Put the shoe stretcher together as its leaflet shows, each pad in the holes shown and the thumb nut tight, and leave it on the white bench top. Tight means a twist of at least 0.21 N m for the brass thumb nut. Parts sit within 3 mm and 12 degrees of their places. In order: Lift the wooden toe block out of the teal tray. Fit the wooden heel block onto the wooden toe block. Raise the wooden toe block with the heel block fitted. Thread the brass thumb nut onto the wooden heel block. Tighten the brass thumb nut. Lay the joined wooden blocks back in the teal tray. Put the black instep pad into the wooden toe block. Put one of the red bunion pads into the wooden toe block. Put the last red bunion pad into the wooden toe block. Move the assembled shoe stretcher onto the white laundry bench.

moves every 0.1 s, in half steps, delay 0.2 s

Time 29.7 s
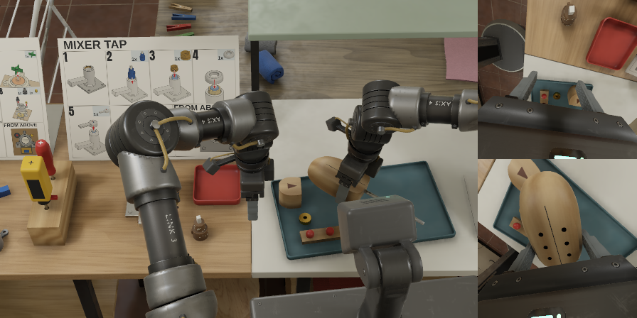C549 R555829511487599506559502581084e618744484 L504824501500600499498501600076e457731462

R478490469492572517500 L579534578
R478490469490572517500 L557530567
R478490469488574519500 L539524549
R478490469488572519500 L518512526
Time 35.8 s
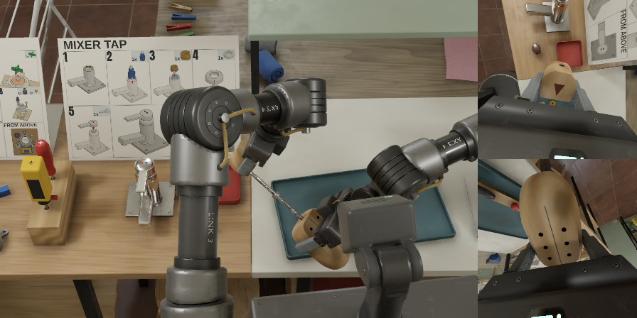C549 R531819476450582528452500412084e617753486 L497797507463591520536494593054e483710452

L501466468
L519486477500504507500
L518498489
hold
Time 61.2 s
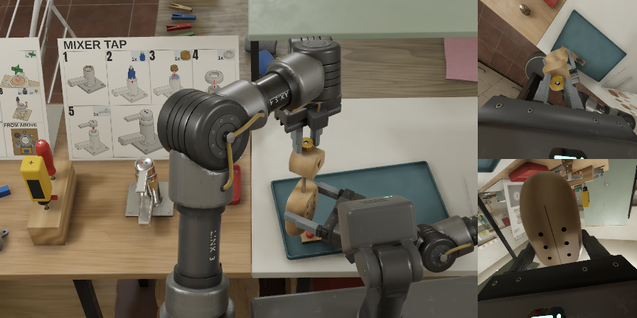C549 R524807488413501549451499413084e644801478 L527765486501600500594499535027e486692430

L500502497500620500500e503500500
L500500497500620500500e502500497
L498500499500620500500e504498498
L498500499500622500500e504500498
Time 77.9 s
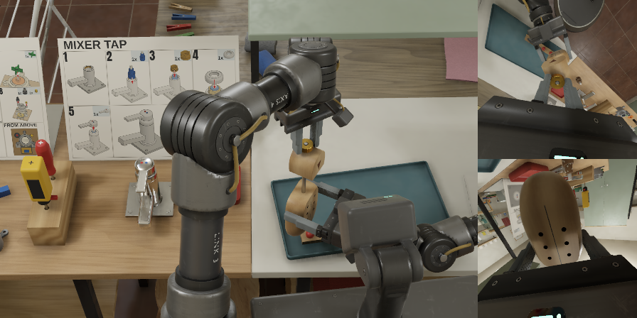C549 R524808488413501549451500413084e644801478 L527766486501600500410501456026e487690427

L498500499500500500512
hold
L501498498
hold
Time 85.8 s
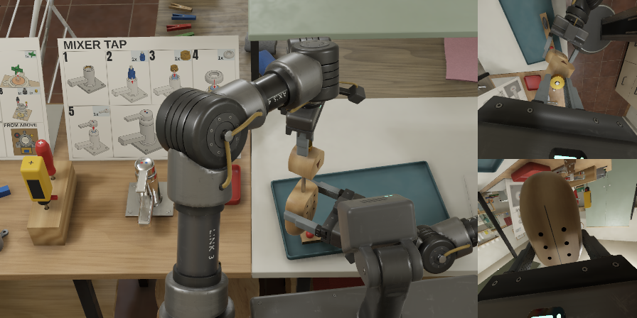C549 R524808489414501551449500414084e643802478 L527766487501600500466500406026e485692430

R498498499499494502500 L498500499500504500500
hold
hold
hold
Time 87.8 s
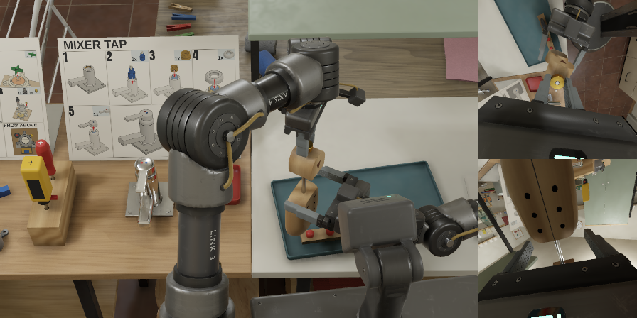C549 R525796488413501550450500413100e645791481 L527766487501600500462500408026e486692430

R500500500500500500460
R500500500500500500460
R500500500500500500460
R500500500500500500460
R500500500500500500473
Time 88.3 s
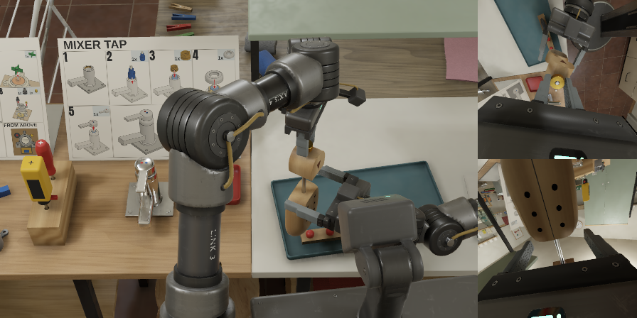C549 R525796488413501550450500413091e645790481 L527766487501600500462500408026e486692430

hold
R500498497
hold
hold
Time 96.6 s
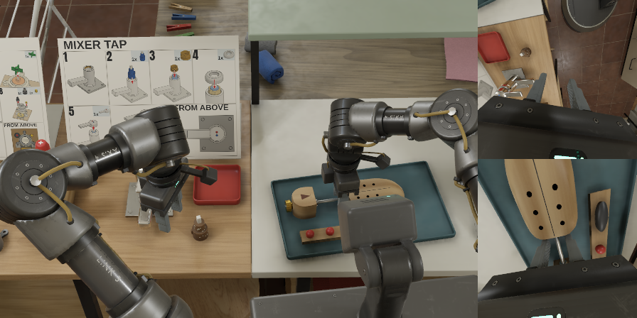C549 R552846516501600500515499401030e597749485 L463794466501600500462500408042e421712421

R517424443
R525462429e551458488
R534506428499502502500e552484497
R536536442e545512506
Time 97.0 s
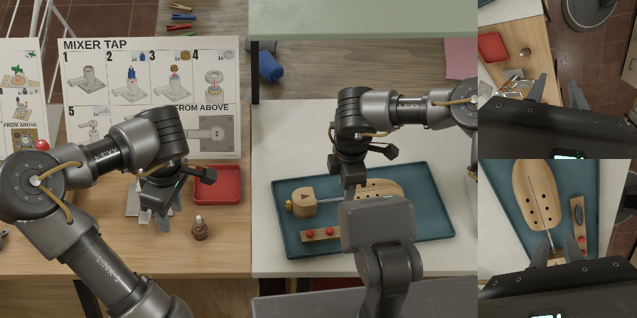C549 R554831509501600500515500401033e603738482 L463794466501600500462500408042e421712421

R531538458e534518508
R521526476
hold
hold
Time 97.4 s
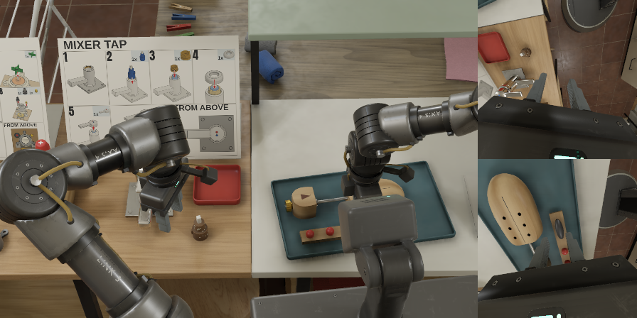C549 R561837498500600500514500401033e612738482 L463794466501600500462500408042e421712421

R500500500
hold
hold
hold
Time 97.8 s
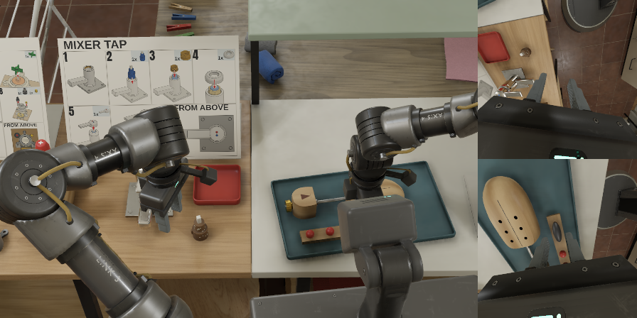C549 R561838497500600500514499401033e613738482 L463794466501600500462500408042e421712421

hold
hold
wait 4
R498512499
R498524499
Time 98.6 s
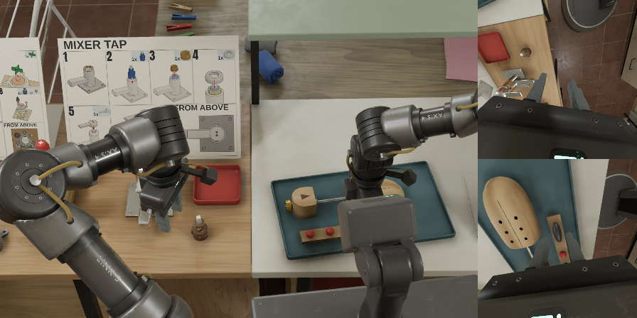C549 R561838497500600499514499401033e613739482 L463794466501600500462500408042e421712421

R497538500
R499542502
R500536500
R501522498
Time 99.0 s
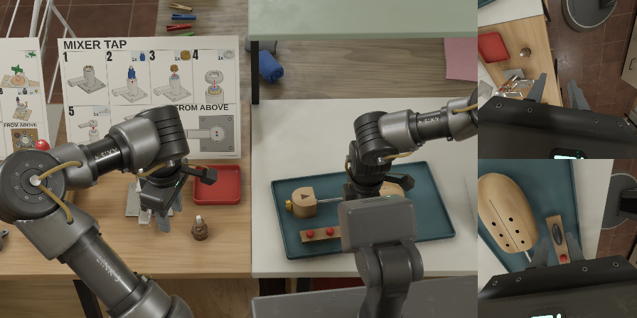C549 R561843497500600499514499401033e613742483 L463794466501600500462500408042e421711421

hold
R500502500
hold
R500500500500500500467
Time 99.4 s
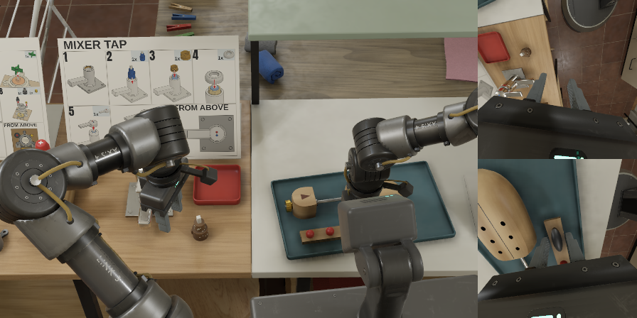C549 R561847497500600499514499401033e612746485 L463794466501600500462500408042e421712421

hold
hold
hold
hold
hold
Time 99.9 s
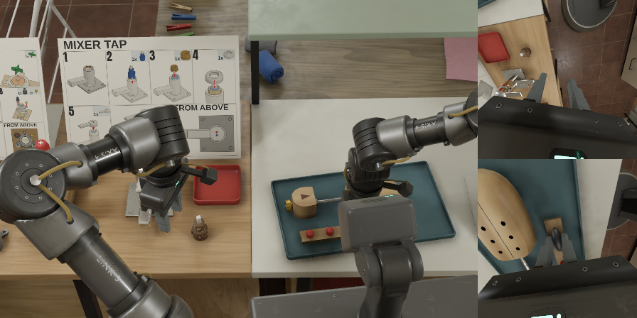C549 R561847497500600499514499401017e612746485 L463794466501600500462500408042e421712421

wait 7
R500490500
R500476500500502500500
R500456503500512500500
R499444504500526500500
R500446510501554498500e506470489
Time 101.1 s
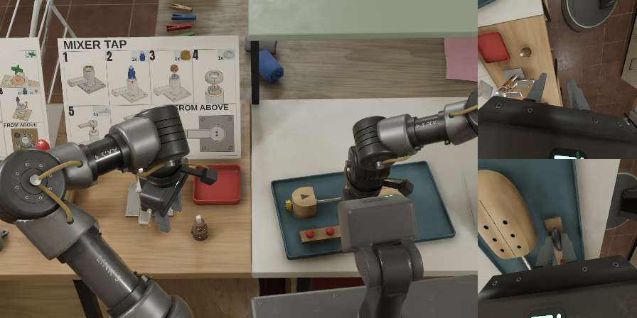C549 R561845497500600500514499401016e612744484 L463794466501600500462500408042e421712421

R500456513501578498500e503482492
R500466517500592500500e502492497
R500468517500596500500
R501470518500596500500
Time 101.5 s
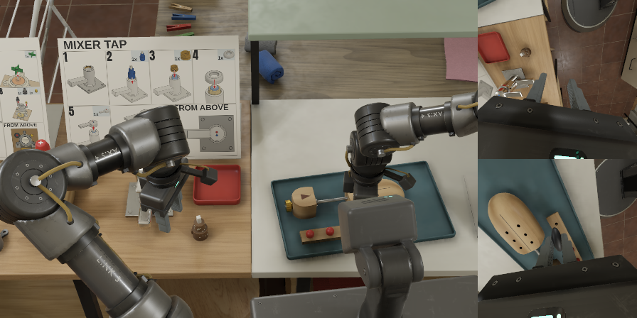C549 R561835499501600500480500402016e614739482 L463794466501600500462500408042e421712421

R501472518500596500500
R501478523500596500500
R501488528501590498500e493506502
R502502544501574498500e485510504
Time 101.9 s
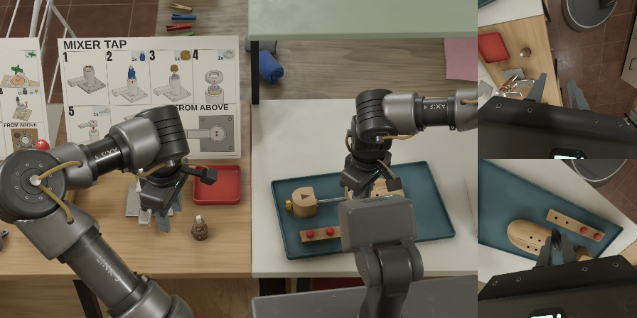C549 R561829503500600500424500435016e615739482 L463794466501600500462500408042e421712421

R501514556500550500500
R503518557500526500500
R501516548
R501510528
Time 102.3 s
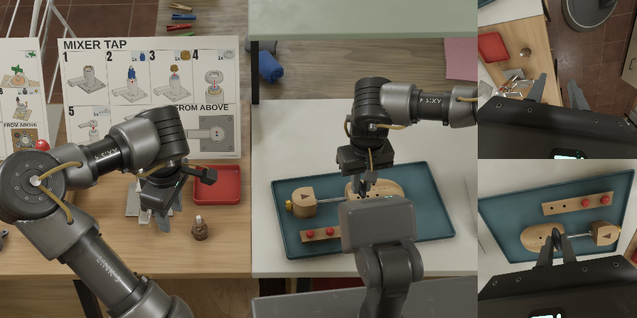C549 R561828511501600499402501481016e612742483 L463794466501600500462500408042e421712421

R500504510
hold
hold
R500500500
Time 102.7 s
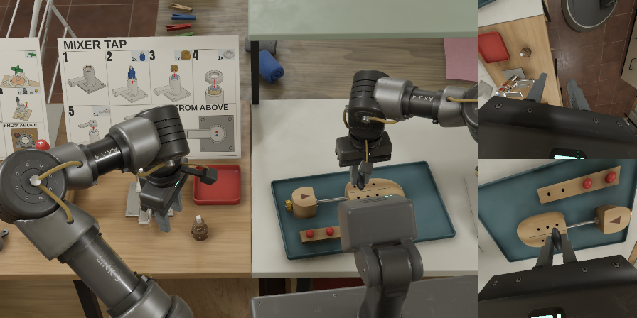C549 R561831517501600499401501485016e609744484 L463794466501600500462500408042e421712421

hold
hold
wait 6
R500508500
R498518499
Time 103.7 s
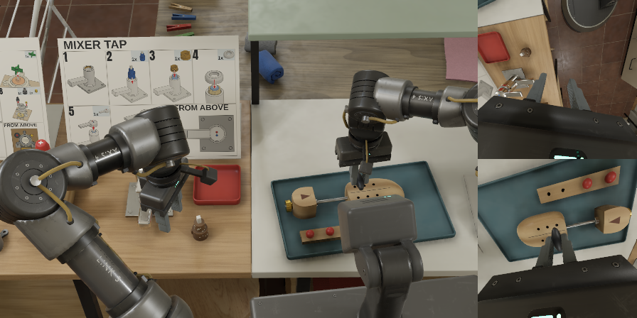C549 R561831517501600499401501485016e609744484 L463794466501600500462500408042e421712421

R497526500502502501500
R497528500
R500524500
R500514500
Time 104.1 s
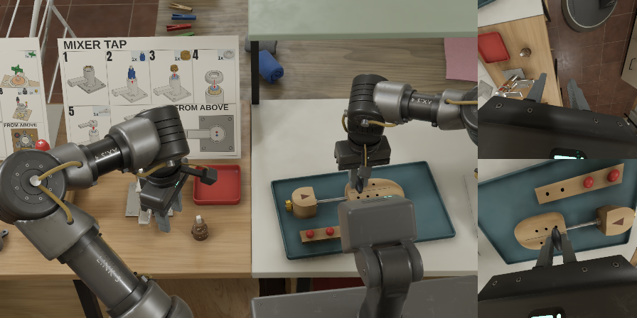C549 R561834518501600500401501486016e609746485 L463794466501600500462500408042e421712421

R500506500
hold
hold
hold
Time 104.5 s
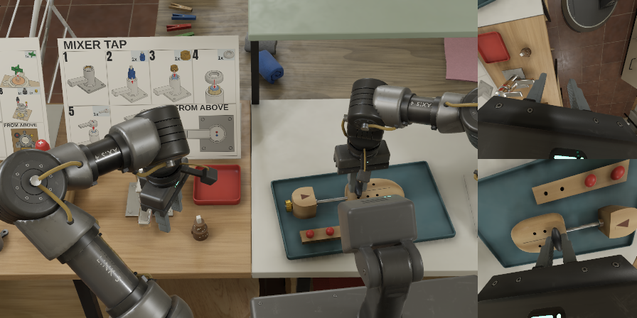C549 R561837518500600500401500486016e610749485 L463794466501600500462500408042e421712421

R501502498
R501506498
R500510500
R500510500
R500512500
R500512500
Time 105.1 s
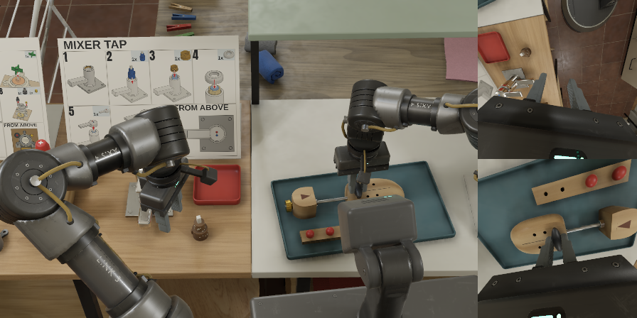C549 R561838517500600500401500486016e610749486 L463794466501600500462500408042e421712421

R502508501
hold
hold
hold
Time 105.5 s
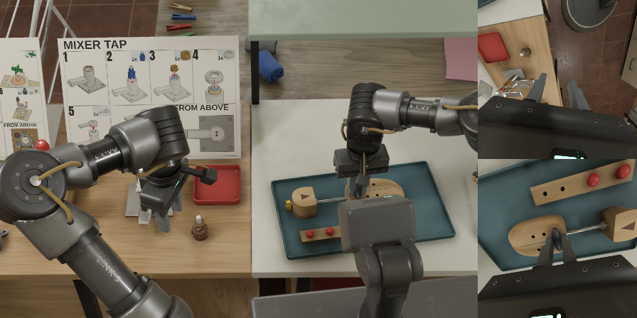C549 R561840517500600500401500486016e609751486 L463794466501600500462500408042e421712421

R500502500500498500510
R500502500500498500507
R500502500500500500500
hold
R500492500
R500480500
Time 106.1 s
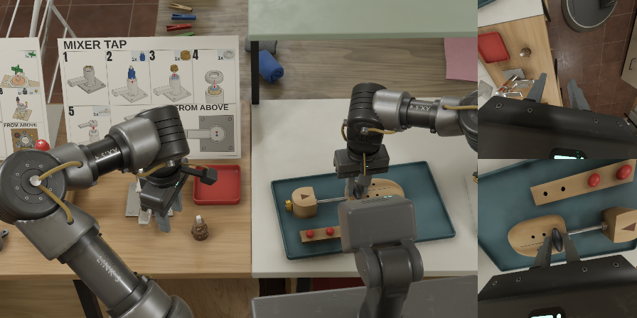C549 R561841517500600500401500485023e610751486 L463794466501600500462500408042e421712421

R500462497500492500500
R498446493500480500500e501458488
R493448482500458500508e498452486
R487468473500432500500e495458486
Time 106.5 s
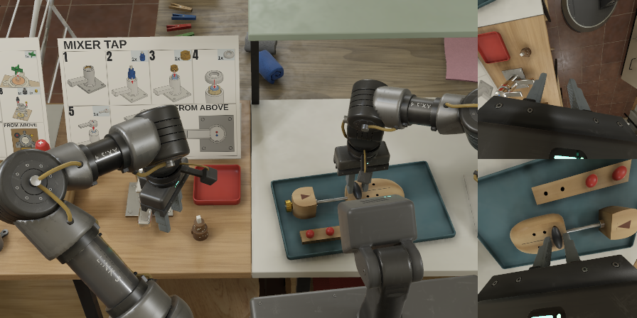C549 R561837517500600500401500484023e610749485 L463794466501600500462500408042e421712421

R483486465498410499500
R485496464498400499500
R483498462498400499500
R485498464500400500500e488472489
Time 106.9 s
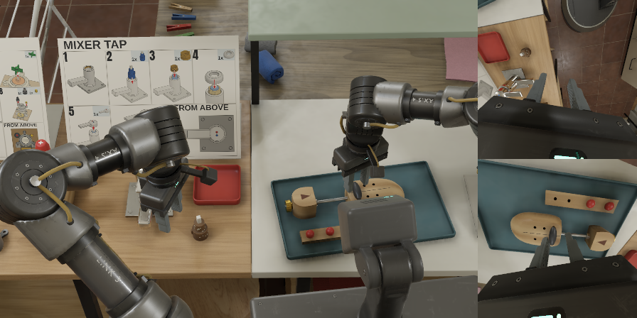C549 R559830513500600500417500445031e609740483 L463794466501600500462500408042e421712421

R483498462499400502500e487470488
R481498461497402500500
R474510461498420499500
R463528460500446500500
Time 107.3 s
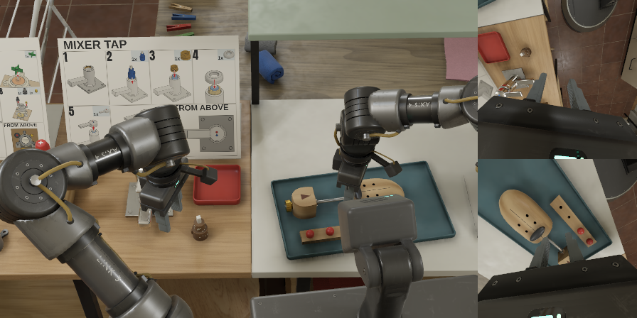C549 R555829505501600500472500404031e607735481 L463794466501600500462500408042e421711421

R459542462500472500500
R461540469
R473528480
R487514490
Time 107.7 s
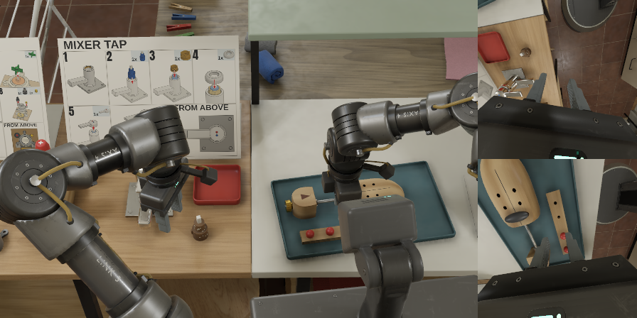C549 R549834498501600500514500401031e601736481 L463794466501600500462500408042e421712421

hold
hold
hold
hold
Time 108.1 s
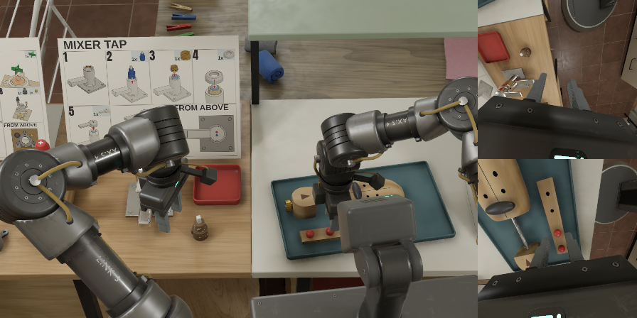C549 R545838495501600500514499401031e597738481 L463794466501600500462500408042e421712421

hold
hold
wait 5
R498510499
R497524498
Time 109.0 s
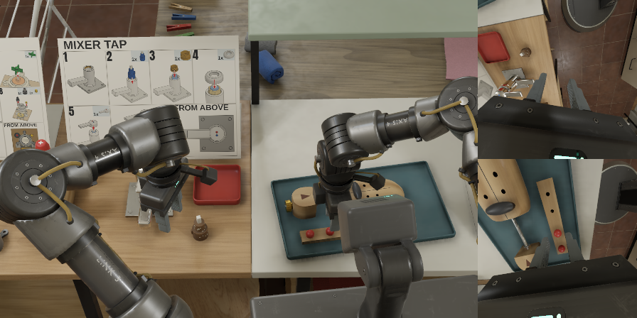C549 R545838495501600500514499401031e598738481 L463794466501600500462500408042e421712421

R497538498
R497542500
R500536500
R500522500
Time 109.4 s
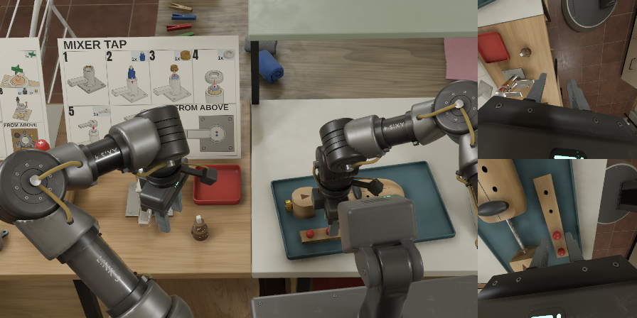C549 R545843495501600499514499401031e597741482 L463794466501600500462500408042e421712421

hold
hold
hold
R500500500500500500468
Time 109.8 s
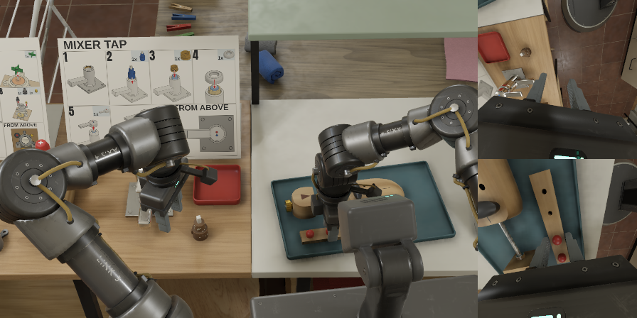C549 R544847495501600500514499401031e596745483 L463794466501600500462500408042e421712421

Re497494498
hold
hold
hold
hold
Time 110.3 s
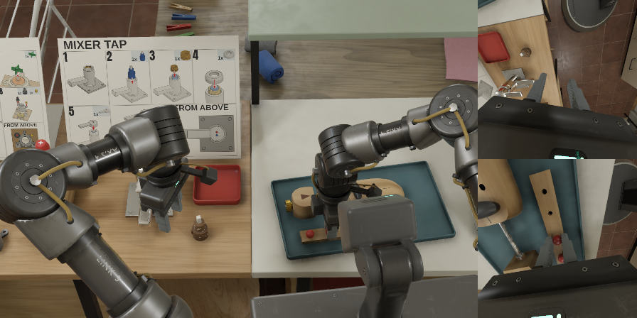C549 R544847495501600500514499401017e595745483 L463794466501600500462500408042e421712421

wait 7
R500490500
R502476501
R504448505
R510424513
R526414529
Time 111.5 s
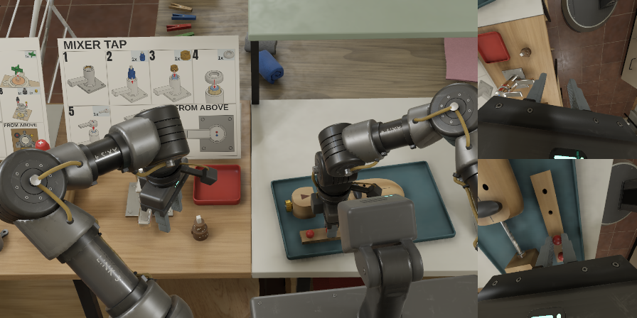C549 R544845495501600500514499401017e596743483 L463794466501600500462500408042e421712421

R543422547
R560452567e540468490
R573480579e540486497
R572504584
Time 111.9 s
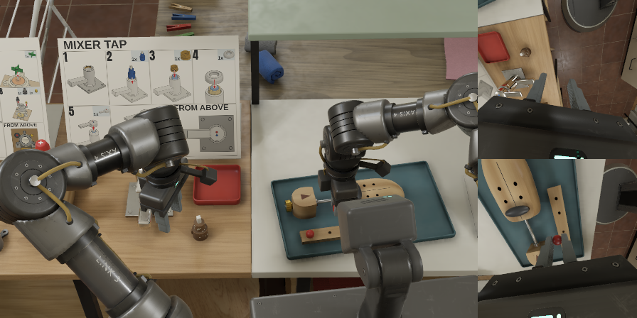C549 R549830500501600500514500401017e601734480 L463794466501600500462500408042e421712421

R562514581
R544518565
R528516546e508532513
R514510525
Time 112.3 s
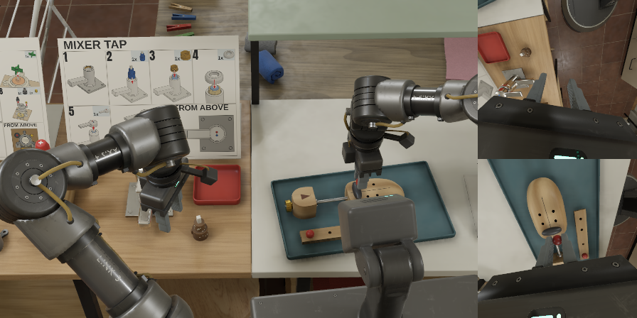C549 R563828516501600499514499401017e608734480 L463794466501600500462500408042e421711421

hold
hold
hold
hold
